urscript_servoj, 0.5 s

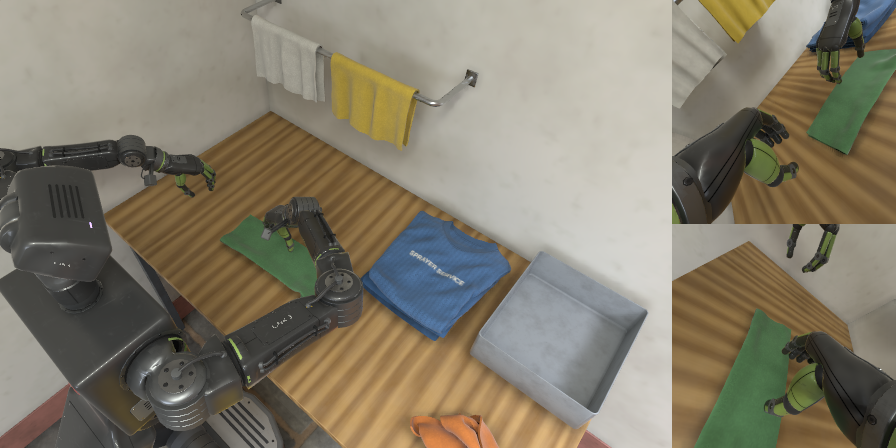R joints 84 14 -98 76 104 -45 -30, 501 76 907, 0 1 -100, 11 99 1, 78, tips 15 0 124, 21 93 125, 4 93 125, -13 94 122, -28 95 107. L joints 30 88 -37 120 78 -40 10, 441 333 974, 13 -7 -99, -90 41 -14, 39, tips 15 -20 124, 21 -74 125, 4 -74 125, -12 -74 122, -28 -76 109. Torso joints 433. Base. Camera 4 -580 1924, 48 43 -76, 66 -75 0
servoj([1.4666, 0.2506, -1.7071, 1.3267, 1.8206, -0.7897, -0.5194]) # right
rq_move(47) # right
set_thumb([0.015, 0.000, 0.124]) # right
set_index([0.021, 0.093, 0.125]) # right
set_middle([0.004, 0.093, 0.125]) # right
set_ring([-0.013, 0.094, 0.122]) # right
set_little([-0.028, 0.095, 0.107]) # right
servoj([0.5300, 1.5313, -0.6412, 2.0920, 1.3696, -0.7059, 0.1734]) # left
rq_move(150) # left
set_thumb([0.015, -0.020, 0.124]) # left
set_index([0.021, -0.074, 0.125]) # left
set_middle([0.004, -0.074, 0.125]) # left
set_ring([-0.012, -0.074, 0.122]) # left
set_little([-0.028, -0.076, 0.109]) # left
set_torso([0.433])
set_base([0.000, 0.000, 0.0000])

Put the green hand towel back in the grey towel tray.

servoj([1.3293, 0.1554, -1.6793, 1.1194, 1.9039, -0.8347, -0.8558]) # right
rq_move(44) # right
set_index([0.021, 0.094, 0.125]) # right
set_middle([0.004, 0.094, 0.125]) # right
set_little([-0.028, 0.096, 0.107]) # right
servoj([0.5325, 1.5328, -0.6390, 2.0936, 1.3726, -0.7094, 0.1738]) # left
set_thumb([0.015, -0.019, 0.124]) # left
set_ring([-0.012, -0.073, 0.122]) # left
set_torso([0.432])
set_base([0.000, 0.000, -0.0001])
